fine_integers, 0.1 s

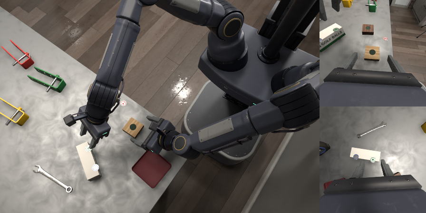R 653 -377 120, 48 -15 -87, -30 -95 0, 48. L 514 -254 68, -1 -79 -61, -100 1 1, 91. Camera 714 -42 942, -33 -22 -92, -55 84 0
65289,-37689,12003,29287,-4548,7862,4797,51361,-25447,6830,16680,-16740,8164,9100

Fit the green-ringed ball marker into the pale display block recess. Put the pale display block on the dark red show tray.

66567,-38008,9894,29345,-5063,7076,4797,51357,-25742,6330,16710,-16842,8117,9100
